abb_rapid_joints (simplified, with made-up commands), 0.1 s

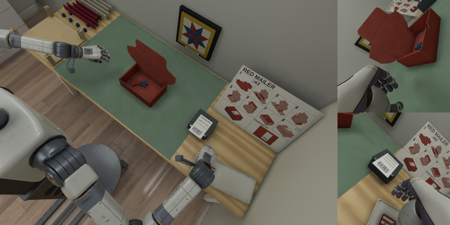R joints -25 61 39 100 76 -67 -18, 428 -568 908, 0 -1 -100, 99 13 0, 65, tips 15 7 124, 21 86 125, 4 87 125, -12 87 122, -27 89 109. L joints 67 63 -88 119 30 -31 31, 552 180 899, 42 -1 -91, -62 73 -30, 30, tips 15 -24 124, 21 -69 126, 4 -69 125, -12 -70 122, -27 -72 109. Torso joints 681. Base. Camera 178 -510 1837, 34 20 -92, 60 -80 5
T_ROB_R: MoveAbsJ [-25.4,61.4,38.6,99.6,75.9,-67.4,-17.5], v10, fine, tool0;
T_ROB_R: g_MoveTo 64.9;
T_ROB_R: Set_thumb [14.7,6.7,124.3];
T_ROB_R: Set_index [21.2,86.4,125.4];
T_ROB_R: Set_middle [4.5,87.0,124.8];
T_ROB_R: Set_ring [-12.4,86.9,121.8];
T_ROB_R: Set_little [-27.4,89.1,109.3];
T_ROB_L: MoveAbsJ [67.2,63.3,-88.1,118.5,29.6,-31.4,31.0], v10, fine, tool0;
T_ROB_L: g_MoveTo 30.1;
T_ROB_L: Set_thumb [14.6,-24.2,124.4];
T_ROB_L: Set_index [20.8,-69.2,125.9];
T_ROB_L: Set_middle [4.3,-69.4,125.4];
T_ROB_L: Set_ring [-12.2,-69.7,121.7];
T_ROB_L: Set_little [-27.5,-71.6,109.3];
Set_torso [681.4];
Set_base [0.0,0.0,0.0];

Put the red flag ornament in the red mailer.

T_ROB_R: MoveAbsJ [-23.8,61.2,37.2,91.1,78.5,-65.9,-25.5], v400, fine, tool0;
T_ROB_R: g_MoveTo 65.1;
T_ROB_R: Set_thumb [14.5,6.5,124.3];
T_ROB_R: Set_index [21.1,85.9,125.6];
T_ROB_R: Set_middle [4.5,87.2,124.8];
T_ROB_R: Set_ring [-12.4,86.3,121.8];
T_ROB_R: Set_little [-27.4,89.1,109.4];
T_ROB_L: MoveAbsJ [67.3,63.3,-88.1,118.5,29.7,-31.4,30.9], v10, fine, tool0;
T_ROB_L: g_MoveTo 29.7;
T_ROB_L: Set_thumb [14.8,-24.2,124.3];
T_ROB_L: Set_index [20.7,-69.3,125.8];
T_ROB_L: Set_middle [4.3,-69.4,125.3];
T_ROB_L: Set_little [-27.6,-71.7,109.3];
Set_base [-0.2,0.0,0.0];
